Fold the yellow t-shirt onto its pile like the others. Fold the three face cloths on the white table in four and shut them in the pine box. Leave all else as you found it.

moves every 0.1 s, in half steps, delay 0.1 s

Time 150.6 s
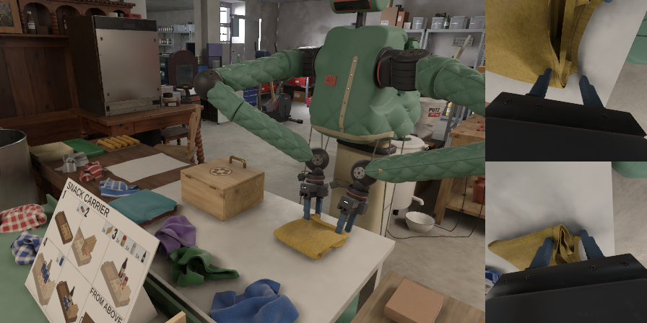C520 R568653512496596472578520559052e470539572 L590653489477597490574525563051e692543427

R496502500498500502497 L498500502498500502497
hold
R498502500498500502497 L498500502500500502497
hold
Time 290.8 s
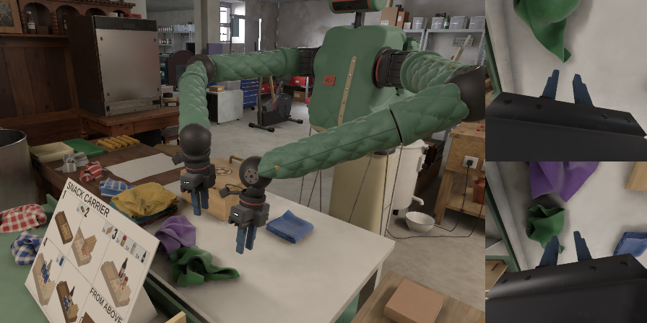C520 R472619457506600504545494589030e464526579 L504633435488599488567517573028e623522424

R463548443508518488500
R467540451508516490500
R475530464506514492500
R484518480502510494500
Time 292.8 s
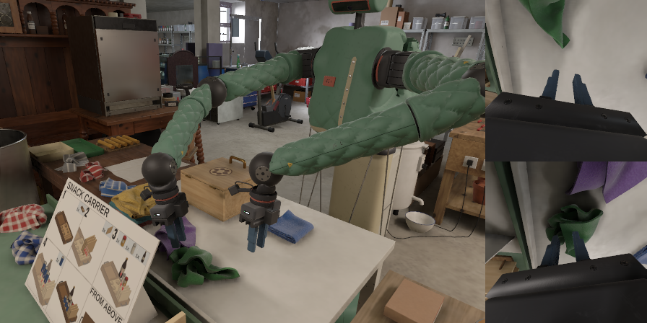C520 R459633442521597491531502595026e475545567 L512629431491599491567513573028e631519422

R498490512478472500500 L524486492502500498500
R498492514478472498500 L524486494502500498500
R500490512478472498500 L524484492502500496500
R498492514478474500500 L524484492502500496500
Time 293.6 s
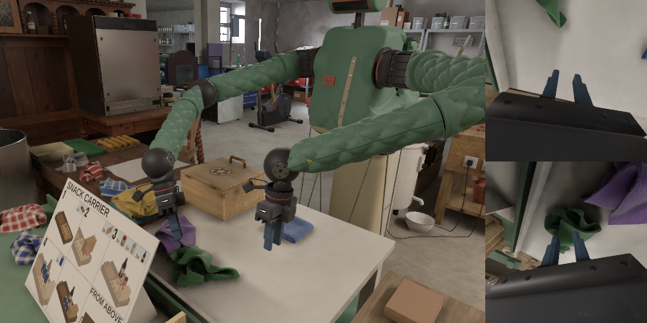C520 R458632446528592471489533594026e464549584 L522624426494600495568507573028e641517421

R498502506482470504500 L528486491502500496500e502496500
R498502508482470504500 L528486491502500496500
R498504508482470504500 L528486493
R500502506482472504500 L528486493502500498500
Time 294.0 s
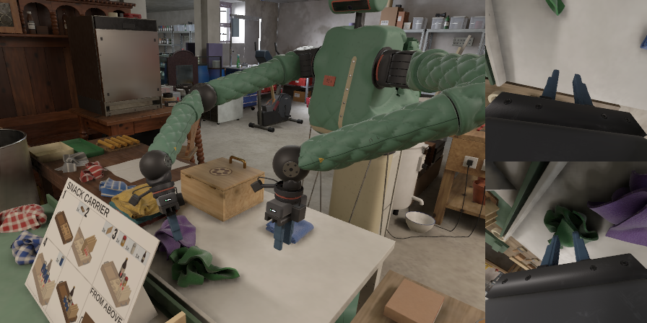C520 R458633446532588466467544584026e463553588 L528621424496600497568505573028e647515420

R500504506482472504500 L530486491504500496500
R498500506482470504500 L528486489
R498502506482470504500 L528486489502500498500
R500502506482470504500 L530486491502500498500
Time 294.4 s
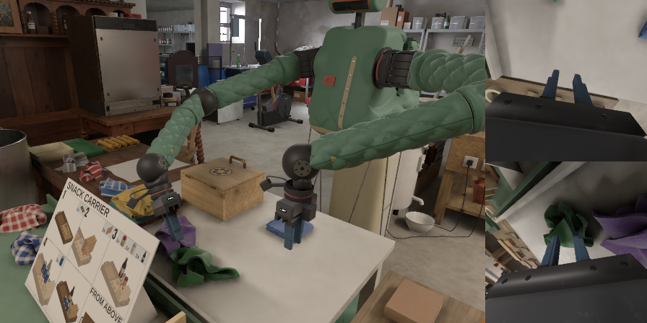C520 R457634447537585462449553567026e464558590 L534619421498600499568502573028e653515420

R500502508482472504500 L528486493502500498500
R498502508484476504500 L522488494502500498500
L512492498
hold
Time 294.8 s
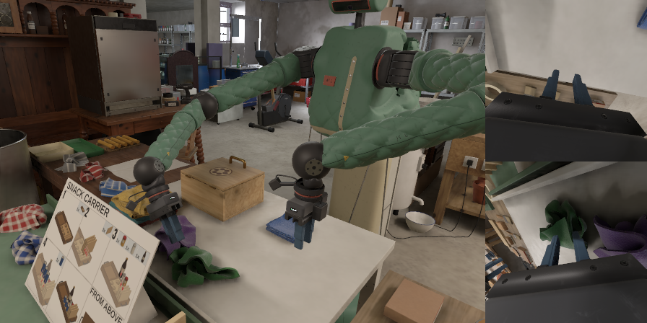C520 R457636448542581460436558550026e464563592 L540617419499600500568500573028e658515420

hold
hold
R480516506512508502496
R462534511522516504500
R474538505518514504500
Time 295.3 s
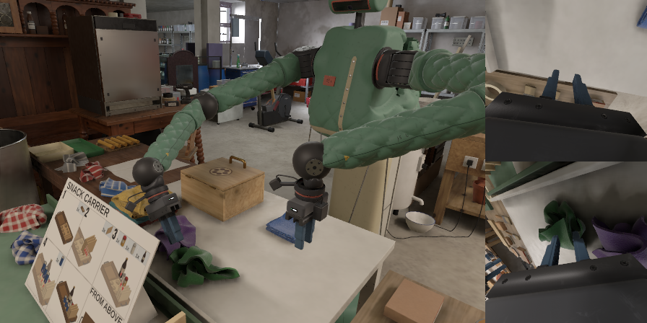C520 R455638448541583462437556553026e465563590 L540617419500600500568500573028e659515420

R494538496508508502500
R508536492
R514530492
R510518496
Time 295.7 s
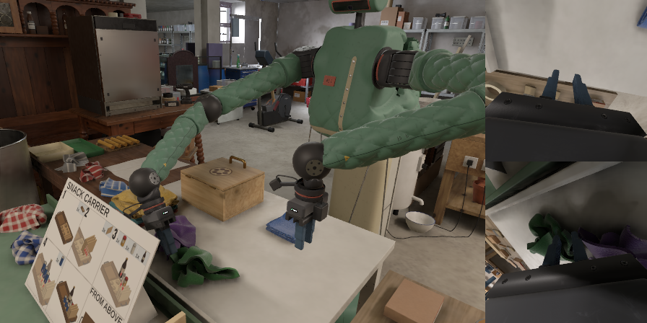C520 R452647447538586466440551562022e469565584 L540617419500600500568500573028e659515420

hold
hold
hold
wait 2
R502494502
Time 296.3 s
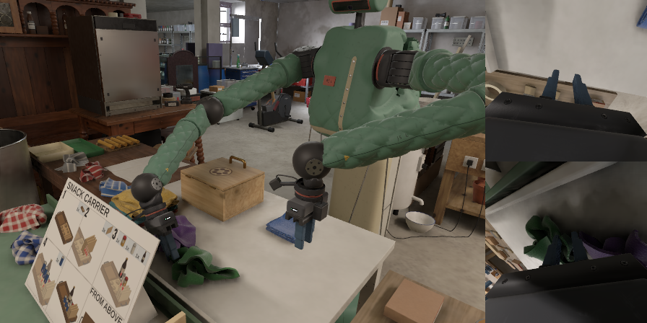C520 R454649446537586466440551562022e471566582 L540617419500600500568500573028e659515420

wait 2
R502496504
hold
R500496504502500500497
hold
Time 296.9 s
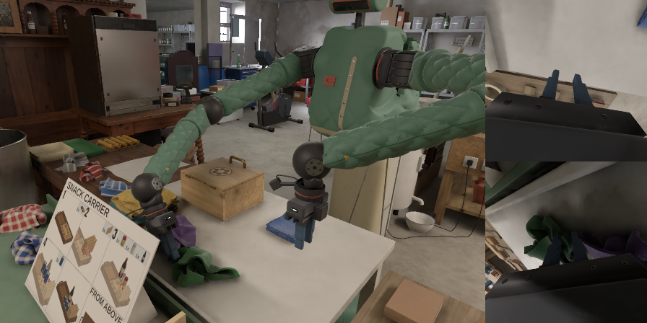C520 R454649446537586466440550562022e471566582 L540617419500600500568500573028e659515420

R502496502500500500497
R502496504498500502497
hold
R500496504500500500497
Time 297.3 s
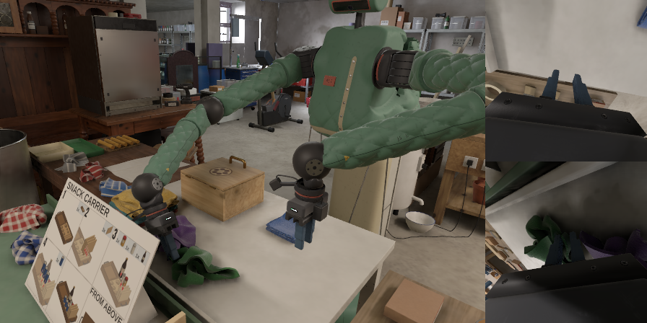C520 R454649446537587466440550562016e471566582 L540617419500600500568500573028e659515420

hold
R502496504500500500497
hold
R500494504500500500497
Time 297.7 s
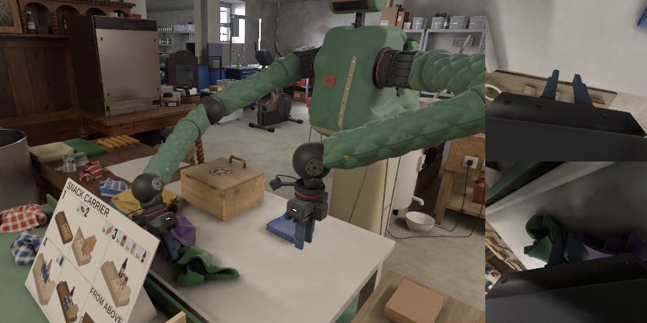C520 R454649446537587466440550562009e471566582 L540617419500600500568500573028e659515420

hold
R500496502500500500497
hold
R502496504
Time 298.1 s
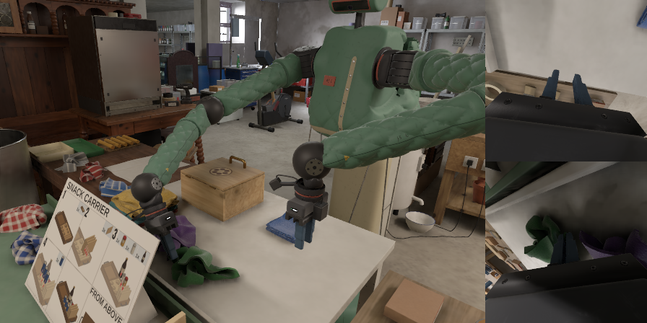C520 R454649446537587467440550562003e471566582 L540617419500600500568500573028e659515420

hold
hold
R500496502500500500507
hold
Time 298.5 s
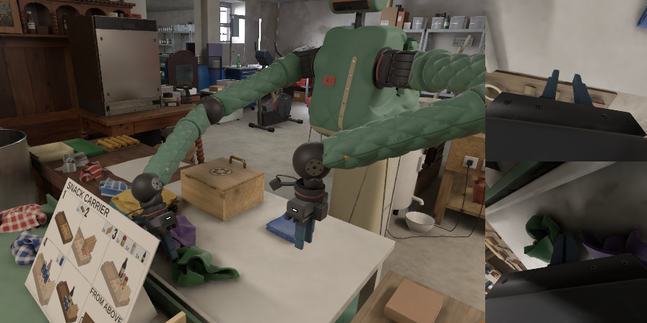C520 R454649446537587467440550562003e471566582 L540617419500600500568500573028e659515420

R502496504
hold
hold
hold
R502496502498500500490
